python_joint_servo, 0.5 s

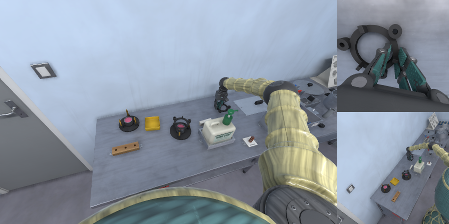R joints 82 52 60 48 -67 -60 10, 818 -718 19, 0 0 -100, 34 94 0, 20. Torso joints 798. Base. Head -20 46. Camera 127 -29 849, 66 -23 -71, -34 -94 0
arm.servo_j([1.429, 0.913, 1.040, 0.832, -1.170, -1.050, 0.183])
arm.gripper.move(0.020)
torso.move(0.798)
base.move(0.000, 0.000, 0.000)
head.move(-0.342, 0.795)

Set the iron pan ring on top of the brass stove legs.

arm.servo_j([1.546, 0.963, 1.038, 1.023, -1.283, -1.101, 0.355])
arm.gripper.move(0.011)
torso.move(0.800)
